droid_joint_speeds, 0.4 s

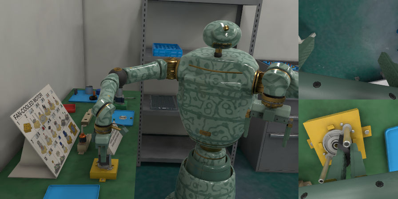R joints 99 34 -98 65 -117 95 -118, 633 -270 79, 0 0 -100, 87 50 0, 9. L joints 117 58 -86 108 149 -129 98, 480 287 269, 0 0 -100, 0 100 0, 110. Torso joints 232. Base. Camera 1381 326 672, -83 -45 -33, -49 87 5

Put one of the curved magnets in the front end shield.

[-0.04, -0.01, 0.00, -0.02, 0.00, -0.04, 0.01, 0.95, 0.00, 0.00, 0.00, 0.00, 0.00, 0.00, 0.00, 0.00, 0.000, 0.000, 0.000, 0.000]
